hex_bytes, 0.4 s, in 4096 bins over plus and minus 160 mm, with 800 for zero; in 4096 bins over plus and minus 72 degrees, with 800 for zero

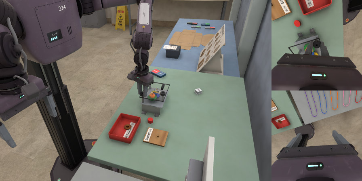R -281 351 358, 0 100 0, -53 0 -85, 110. L 8 601 827, 0 100 0, -73 0 68, 25. Base. Camera 711, -3 58 82, 100 5 0

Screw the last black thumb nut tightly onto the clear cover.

7FF8058018008008000007FD8038017FB7FB8E4A24800800800
